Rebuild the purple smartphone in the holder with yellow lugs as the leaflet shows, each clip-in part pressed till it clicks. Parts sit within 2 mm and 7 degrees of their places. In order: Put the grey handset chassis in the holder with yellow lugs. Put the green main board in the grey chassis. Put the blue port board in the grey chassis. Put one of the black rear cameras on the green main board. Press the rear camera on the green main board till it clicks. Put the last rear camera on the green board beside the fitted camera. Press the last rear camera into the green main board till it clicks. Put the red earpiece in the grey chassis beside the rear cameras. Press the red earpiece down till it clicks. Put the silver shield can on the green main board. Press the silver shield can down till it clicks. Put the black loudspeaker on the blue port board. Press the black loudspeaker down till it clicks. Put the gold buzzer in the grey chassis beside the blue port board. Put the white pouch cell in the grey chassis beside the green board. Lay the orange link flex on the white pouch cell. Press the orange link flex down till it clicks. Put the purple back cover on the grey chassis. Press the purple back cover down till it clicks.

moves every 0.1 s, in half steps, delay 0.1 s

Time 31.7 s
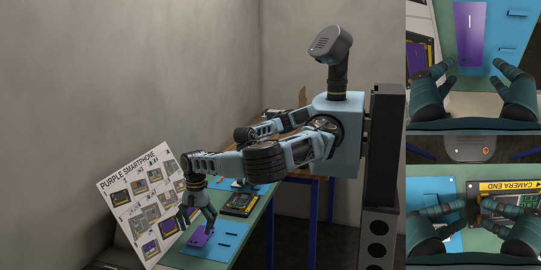C516 R538665612509599486459491409022t519481609i519519609m481519609r481481609e585614672 L485656525500600500593500464064t519540631i519460631m481460631r481540631e529581466

R572504624502498478500
R567504616504498478500
R559504600503496482500
R550506581502496484500
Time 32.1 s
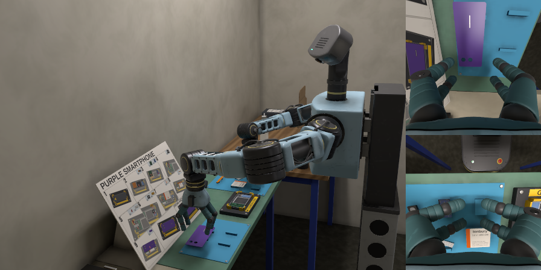C516 R550665633521597487460497409021t519481609i519519609m481519609r481481609e600610683 L485656525500600500593500464064t519540631i519460631m481460631r481540631e529581466

R535508558
R524508537502500492500
R512506519
R506502508
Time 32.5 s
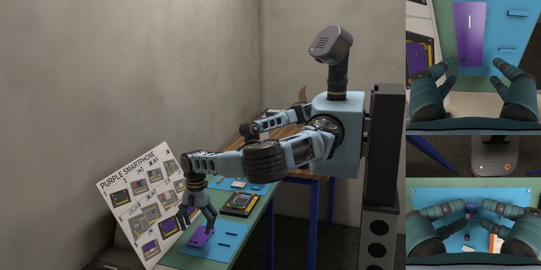C516 R556667643527596488461499408021t519481609i519519609m481519609r481481609e608607686 L485656525500600500593500464064t519540631i519460631m481460631r481540631e529581466

hold
hold
hold
R502512499
R502522499
